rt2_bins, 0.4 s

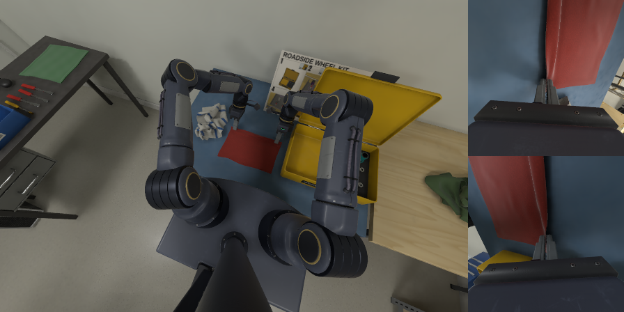R 493 -43 19, -42 0 -91, 91 0 -43, 3. L 494 188 18, -42 0 -91, -91 0 42, 2. Base. Head 21 67. Camera 29 21 786, 36 14 -92, 35 -94 0

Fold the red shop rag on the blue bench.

0 131 128 130 127 117 130 205 131 128 131 130 118 128 203 128 128 128 128 128
